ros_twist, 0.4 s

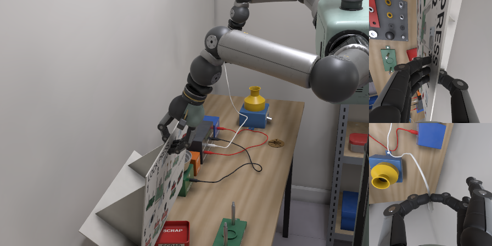R 471 -497 298, 29 -17 -94, 96 8 28, 0, tips 0 -10 128, 23 79 145, 0 7 130, -23 78 145. L 550 420 399, 41 -5 -91, 90 -11 42, 0, tips 0 9 144, 23 -7 146, 0 -7 146, -23 -7 146. Base. Camera 336 1607 1056, 13 -89 -44, -99 -13 -4

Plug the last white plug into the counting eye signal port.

right_twist: {linear: {x: -0.017, y: 0.053, z: 0.027}, angular: {x: 0.02, y: 0.08, z: 0.17}}
right_gripper: {position: 0.000}
right_thumb: {thumb_x: 0.000, thumb_y: -0.016, thumb_z: 0.012}
right_index: {index_x: 0.000, index_y: 0.012, index_z: -0.007}
right_middle: {middle_x: 0.000, middle_y: 0.025, middle_z: 0.020}
right_ring: {ring_x: 0.000, ring_y: 0.014, ring_z: -0.007}
left_twist: {linear: {x: 0.000, y: 0.000, z: 0.000}, angular: {x: 0.00, y: 0.00, z: 0.00}}
left_gripper: {position: 0.000}
left_thumb: {thumb_x: 0.000, thumb_y: 0.000, thumb_z: 0.000}
left_index: {index_x: 0.000, index_y: 0.000, index_z: 0.000}
left_middle: {middle_x: 0.000, middle_y: 0.000, middle_z: 0.000}
left_ring: {ring_x: 0.000, ring_y: 0.000, ring_z: 0.000}
cmd_vel: {linear: {x: 0.000, y: 0.000}, angular: {z: 0.000}}
